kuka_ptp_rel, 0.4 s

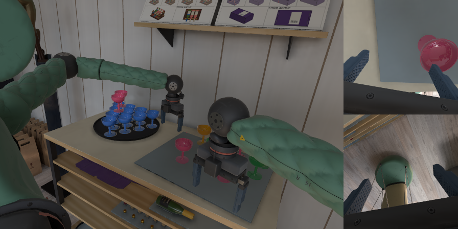R joints 96 59 -79 141 -76 98 -97, 483 -205 234, 0 0 -100, 0 -100 0, 110. L joints 107 47 -107 101 100 -83 49, 800 254 170, 0 1 -100, -3 -100 -1, 108. Torso joints 644. Base. Camera 81 -407 611, 68 63 -37, 69 -72 6

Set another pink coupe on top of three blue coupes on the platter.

R: PTP_REL {A1 0.05, A2 -0.01, A3 0.03, A4 0.05, A5 0.06, A6 0.02, A7 0.06}
L: PTP_REL {A1 -2.26, A2 -6.04, A3 0.55, A4 -0.53, A5 -0.66, A6 2.15, A7 5.00}
